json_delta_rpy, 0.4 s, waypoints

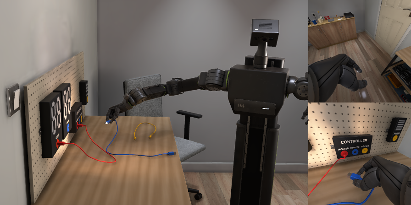R 315 -697 107, 60 -12 -79, -21 -98 -2, 3, tips 15 29 104, 14 51 105, 6 38 53, -8 36 47, -18 36 42. L 419 233 281, 1 -55 -84, -87 -41 26, 13, tips 12 -21 104, 13 -57 105, 6 -36 62, -8 -34 55, -18 -32 50. Base. Camera 1830 223 654, -89 -39 -24, -41 91 3

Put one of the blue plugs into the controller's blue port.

{"right": {"position": {"x": 0.1, "y": -39.6, "z": -5.1}, "rotation": {"roll": -2.1, "pitch": -2.2, "yaw": -27.4}, "grip": 0.00, "thumb": {"thumb_x": 1.6, "thumb_y": 14.9, "thumb_z": -5.7}, "index": {"index_x": 2.0, "index_y": -16.0, "index_z": -6.0}, "middle": {"middle_x": 0.0, "middle_y": 0.0, "middle_z": -0.1}, "ring": {"ring_x": -0.1, "ring_y": 0.2, "ring_z": -0.1}, "little": {"little_x": 0.3, "little_y": 0.0, "little_z": -0.1}}, "left": {"position": {"x": 0.0, "y": -0.2, "z": -0.2}, "rotation": {"roll": 0.0, "pitch": 0.1, "yaw": 0.0}, "grip": 0.15, "thumb": {"thumb_x": 0.2, "thumb_y": -0.4, "thumb_z": 0.9}, "index": {"index_x": -0.3, "index_y": 0.4, "index_z": 0.0}, "ring": {"ring_x": -0.1, "ring_y": -0.8, "ring_z": -0.5}, "little": {"little_x": 0.4, "little_y": -0.1, "little_z": -0.6}}, "base": {"forward": 0.2, "left": -0.2, "turn_left": 0.0}}
